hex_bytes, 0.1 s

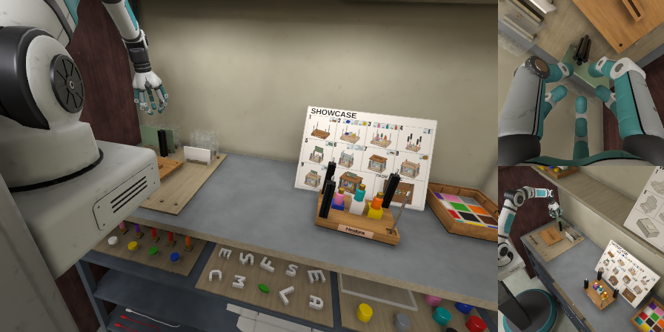R -376 254 959, 9 99 15, -87 1 50, 42, tips 0 -29 147, 28 -9 147, 17 23 146, -17 24 146, -28 -9 147. Base. Camera 486, 3 46 89, 100 -6 0

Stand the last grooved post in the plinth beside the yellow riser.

7F48068DC800800800BBF800800800800800800800800800800800800800800800800800800
